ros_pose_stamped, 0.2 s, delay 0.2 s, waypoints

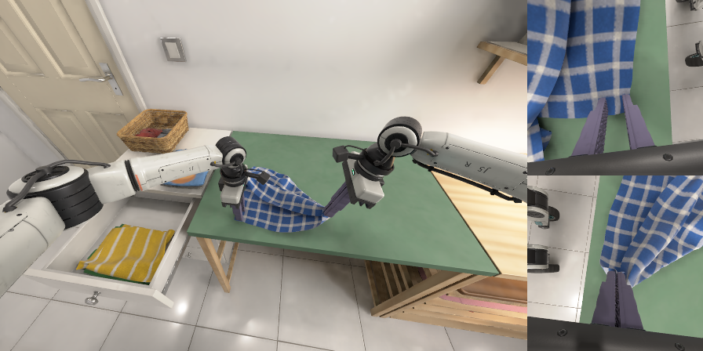R 460 -183 892, 3 25 -97, 99 -14 0, 2. L 519 80 794, 1 0 -100, -99 14 -1, 24. Base. Head 0 45. Camera 151 0 1341, 71 0 -71, 0 -100 0
right_pose: {position: {x: 0.4599, y: -0.1832, z: 0.8917}, orientation: {x: -0.748, y: -0.651, z: -0.096, w: 0.086}}
right_gripper: {position: 0.0024}
left_pose: {position: {x: 0.5192, y: 0.0796, z: 0.7937}, orientation: {x: -0.656, y: 0.755, z: -0.003, w: 0.001}}
left_gripper: {position: 0.0242}
base: {forward: 0.0000, left: 0.0000, turn_left: 0.000}
head: {pan: 0.002, tilt: 0.787}

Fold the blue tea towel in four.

right_pose: {position: {x: 0.4603, y: -0.1824, z: 0.8920}, orientation: {x: -0.748, y: -0.651, z: -0.097, w: 0.086}}
right_gripper: {position: 0.0005}
left_pose: {position: {x: 0.5186, y: 0.0800, z: 0.7896}, orientation: {x: -0.653, y: 0.757, z: 0.000, w: -0.001}}
left_gripper: {position: 0.0192}
base: {forward: 0.0000, left: 0.0000, turn_left: 0.001}
head: {pan: 0.001, tilt: 0.771}
